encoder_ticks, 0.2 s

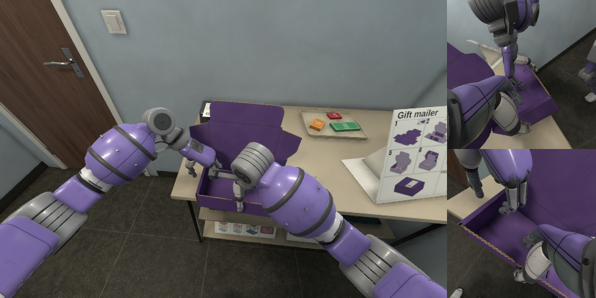R joints 54 17 -51 108 24 -105 58, 410 -18 859, -36 2 -93, 93 -5 -36, 67, tips 11 22 123, 21 105 125, 3 102 128, -12 107 122. L joints 60 31 -37 92 76 -85 -55, 473 100 896, 1 1 -100, 3 100 1, 39, tips 14 -16 124, 16 -72 122, -2 -69 123, -10 -37 63. Torso joints 468. Base. Camera 148 8 1358, 70 6 -72, 9 -100 0
2660,2240,1464,3277,2318,855,2712,67,11,22,123,21,105,125,3,102,128,-12,107,122,2729,2404,1624,3094,2916,1085,1420,39,14,-16,124,16,-72,122,-2,-69,123,-10,-37,63,468,0,0,2048

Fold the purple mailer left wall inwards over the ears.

2656,2236,1468,3255,2336,856,2706,65,12,23,123,22,106,125,2,103,129,-12,106,122,2762,2416,1634,3084,2950,1040,1404,33,15,-24,124,20,-71,124,2,-70,125,-10,-38,59,468,0,0,2048
